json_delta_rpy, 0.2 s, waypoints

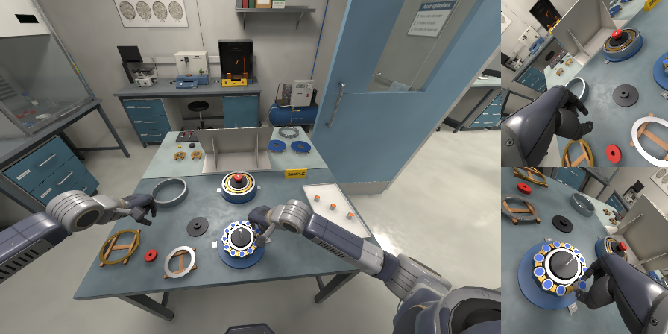R 434 -56 87, 0 0 -100, 77 64 0, 9, tips 15 30 124, 15 63 125, 7 44 62, -10 42 56, -22 42 51. L 461 311 173, 0 0 -100, -99 17 0, 6, tips 15 -32 125, 16 -62 125, 6 -44 74, -10 -40 66, -22 -39 60. Base. Camera 117 -5 682, 75 -6 -66, -8 -100 0

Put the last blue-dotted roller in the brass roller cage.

{"right": {"position": {"x": 0.1, "y": 1.2, "z": -8.5}, "grip": 0.00, "thumb": {"thumb_x": 1.1, "thumb_y": 13.5, "thumb_z": -3.9}, "index": {"index_x": 2.0, "index_y": -12.5, "index_z": -3.6}, "middle": {"middle_x": 0.0, "middle_y": -0.5, "middle_z": 0.7}, "ring": {"ring_x": -0.1, "ring_y": -0.2, "ring_z": 0.1}, "little": {"little_x": 0.3, "little_y": 0.0, "little_z": 0.0}}, "left": {"thumb": {"thumb_x": 0.1, "thumb_y": 0.3, "thumb_z": -0.9}, "index": {"index_x": -0.1, "index_y": 0.1, "index_z": 0.0}, "middle": {"middle_x": 0.0, "middle_y": -0.1, "middle_z": 0.0}, "ring": {"ring_x": -0.1, "ring_y": -0.1, "ring_z": -0.6}, "little": {"little_x": 0.3, "little_y": 0.0, "little_z": 0.0}}}
